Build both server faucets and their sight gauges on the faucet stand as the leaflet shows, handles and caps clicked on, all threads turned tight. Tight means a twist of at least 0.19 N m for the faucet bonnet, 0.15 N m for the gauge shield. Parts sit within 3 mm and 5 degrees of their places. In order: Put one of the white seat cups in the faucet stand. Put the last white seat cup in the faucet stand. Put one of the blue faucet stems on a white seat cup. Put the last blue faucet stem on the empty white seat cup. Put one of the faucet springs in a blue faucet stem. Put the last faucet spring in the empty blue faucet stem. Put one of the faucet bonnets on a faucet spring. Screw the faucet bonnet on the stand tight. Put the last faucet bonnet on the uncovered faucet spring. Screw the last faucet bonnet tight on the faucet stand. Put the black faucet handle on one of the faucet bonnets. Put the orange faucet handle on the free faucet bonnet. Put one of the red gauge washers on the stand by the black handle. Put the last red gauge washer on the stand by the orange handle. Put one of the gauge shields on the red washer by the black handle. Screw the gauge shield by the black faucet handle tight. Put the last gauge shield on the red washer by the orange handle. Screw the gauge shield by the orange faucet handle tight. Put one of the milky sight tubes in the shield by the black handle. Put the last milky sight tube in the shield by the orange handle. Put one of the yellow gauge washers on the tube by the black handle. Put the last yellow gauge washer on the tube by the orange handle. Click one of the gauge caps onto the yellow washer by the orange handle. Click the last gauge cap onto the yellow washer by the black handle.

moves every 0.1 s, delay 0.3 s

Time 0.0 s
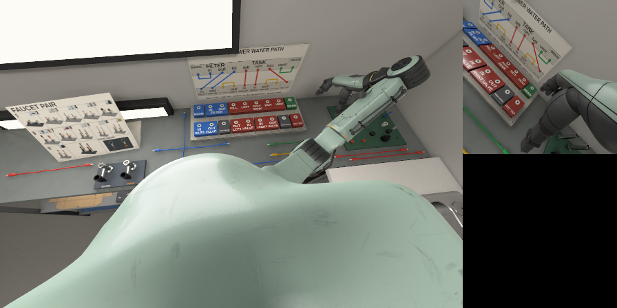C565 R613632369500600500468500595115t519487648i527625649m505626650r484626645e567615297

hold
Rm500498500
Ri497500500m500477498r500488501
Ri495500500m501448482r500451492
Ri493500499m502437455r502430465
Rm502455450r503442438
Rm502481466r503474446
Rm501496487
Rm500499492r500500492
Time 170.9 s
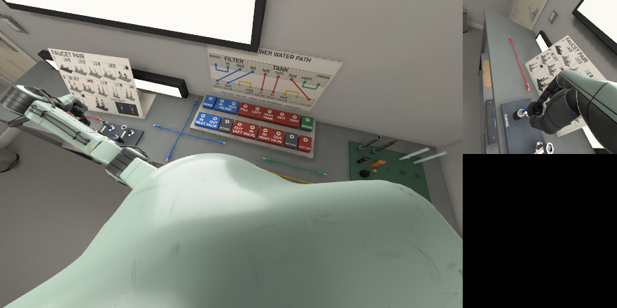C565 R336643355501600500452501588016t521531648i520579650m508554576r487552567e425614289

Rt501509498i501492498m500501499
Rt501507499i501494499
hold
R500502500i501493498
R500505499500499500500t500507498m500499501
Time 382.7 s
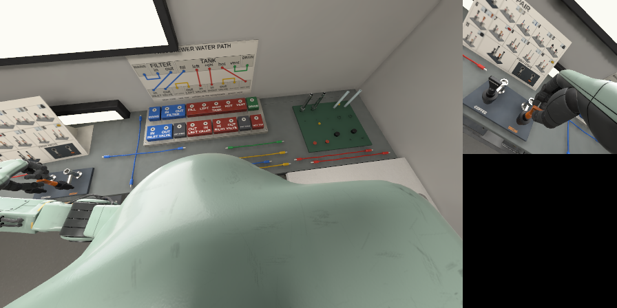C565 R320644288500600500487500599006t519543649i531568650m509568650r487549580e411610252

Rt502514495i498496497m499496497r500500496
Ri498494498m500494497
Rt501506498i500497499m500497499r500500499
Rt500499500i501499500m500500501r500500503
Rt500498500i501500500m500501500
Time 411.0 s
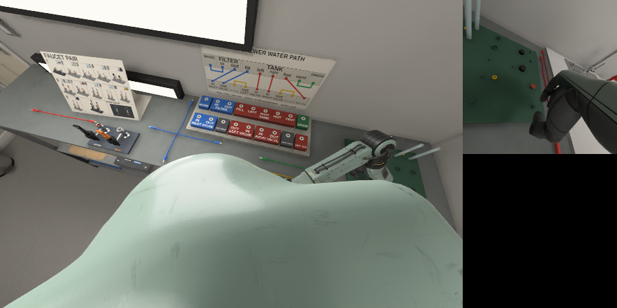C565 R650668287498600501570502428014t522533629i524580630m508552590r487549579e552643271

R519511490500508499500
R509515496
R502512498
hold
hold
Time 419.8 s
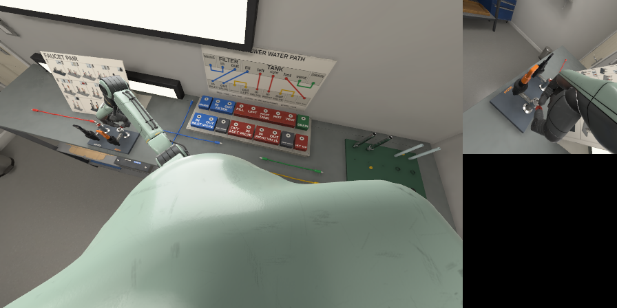C565 R367660359502600500400502505003t522538629i524569631m508552585r487549576e452631301

R498504500
hold
hold
hold
R499502499499500501500
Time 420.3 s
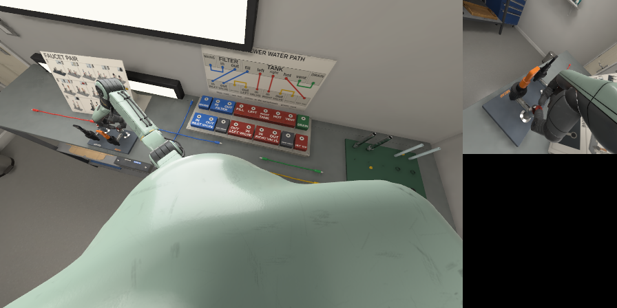C565 R361663359500600501400500500003t522538629i524569631m508552585r487549576e448626302

R499504498
R500505499
R500505500
R500504500
hold
hold
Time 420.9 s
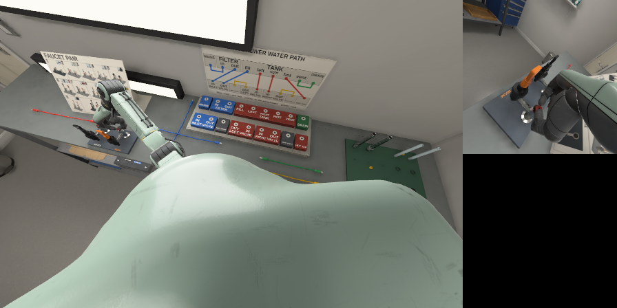C565 R361665359499600500400499500003t522538629i524569631m508552585r487549576e448627302

hold
Rt500501500i500499500
Rt500499500i500501500
hold
hold
Rt500497500i499506500m500500502r500500502
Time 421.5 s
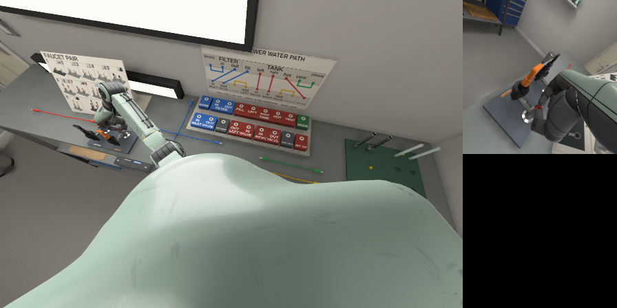C565 R361666359499600500400499500003t522538629i524569631m508552585r487549576e448627302

Ri499506500m500500503r500500503
Rt500499500
Rm500500503r500500502
R500497500
R500494500
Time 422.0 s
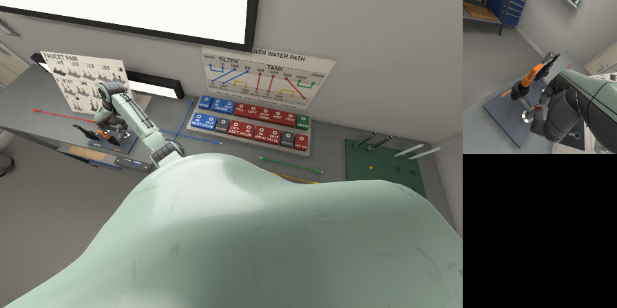C565 R361666359499600500400499500009t522536629i524575631m508552586r487549578e448627302

R500490500
R500488500
R502488500500499500500
R505490500
R505493500
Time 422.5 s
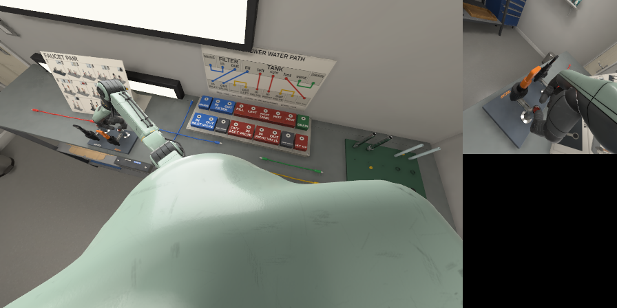C565 R361663359499600500400499500009t522536629i523576631m508552589r487549579e448627302

hold
hold
hold
hold
Rt500499502i499502503
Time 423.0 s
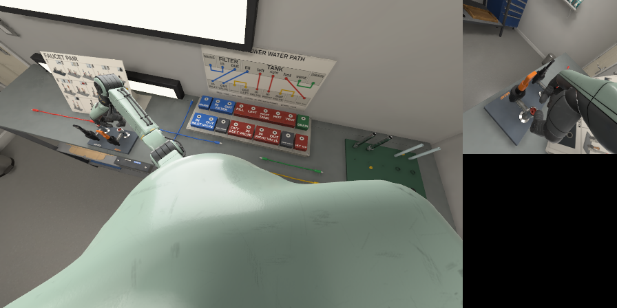C565 R363659359499600500400499499009t522536629i523576631m508552589r487549579e448626303

Rt501492510i498513513
Rt501475519i496531519
Rt501463517i498541512
Rt498466508i499532502
Rt497477500
Rt497488498
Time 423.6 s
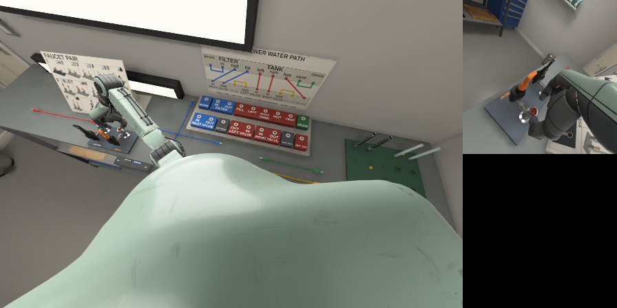C565 R363659359499600500400499499039t523519645i520601649m508552589r487549579e448626303

hold
Ri500501500
hold
hold
hold
hold
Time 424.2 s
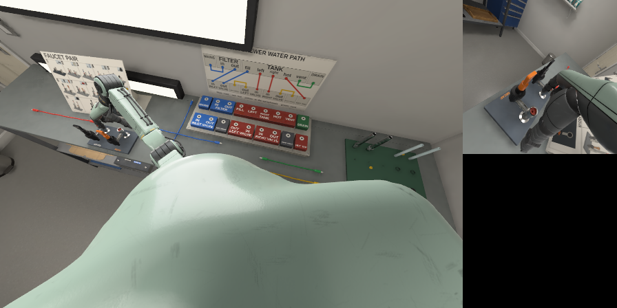C565 R363659359499600500400499499082t520487648i519625648m508552589r487549579e448626303

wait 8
R511495500500502501500t500508501i500491502
R524489499501505503500t500511501i500488502
R536487498501507504500t500513501i500486501
R545488497501508505500t500511500i500489500
R551489497502509505500t500511500i500490500
R554488496502509505500t500511500i500490500
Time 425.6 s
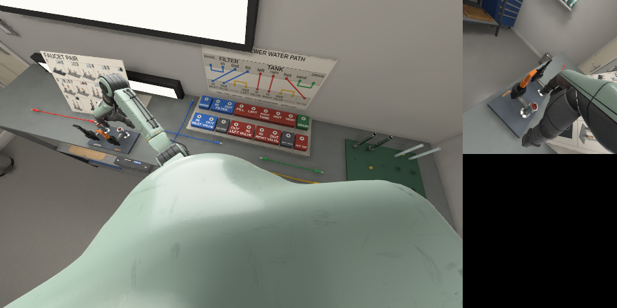C565 R370656358496600501400496504068t520496649i519615650m508552589r487549579e452630301

R559487496502510506500t500511500i500489500
R565486496502512507500t500511500i500489500
R569485496502512507500t500510500i500489500
R570484496502512507500t500509500i500490500
R570485496501512507500t500509500i501490500
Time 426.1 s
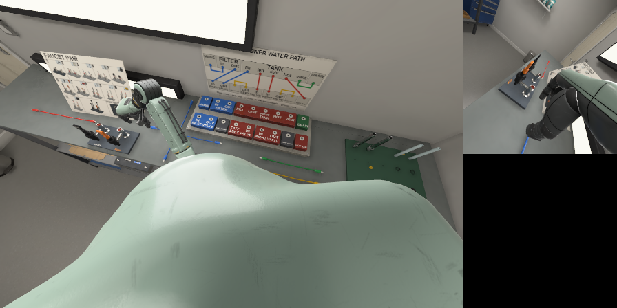C565 R399649357485599508404483522042t520514649i519597650m508552589r487549579e471646291

R569487495502513507500t499510500i500494500
R567488495502513507500t500504500i500498500
R563489495502512506500i500496499m500500499r500500499
R561490496502511506500t500501500i500498500m499500500r500500501
R559492496502511506500t500501500i500499500r500500501
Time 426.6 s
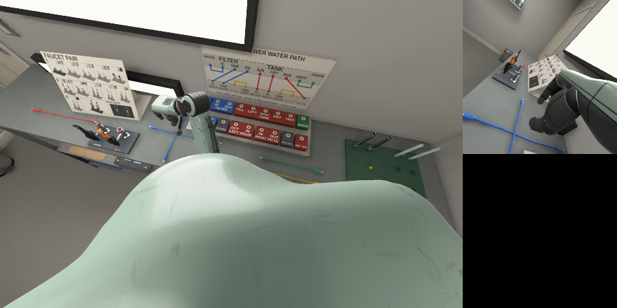C565 R436640354473595518416468543020t519528649i520583650m508552589r487549579e491656277

R557493496502511506500t500503500i500498500m500500499r500500499
R560493496501513504500i500499500m500500501r500500499
R565493495500517501500t500503499i500497499m500501500
R568494494499519499500t500501500i499500500m500500501r500500501
R568495494499519499500i500501500
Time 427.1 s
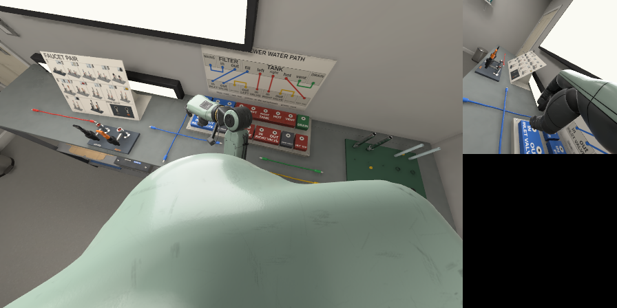C565 R469635351466589529432455558017t520530649i520581650m508552588r487549579e502659264

R569496494499520499500m500500501
R569497494499520499500
R569499494499520499500
R569500494499521498500
R570501494500521498500
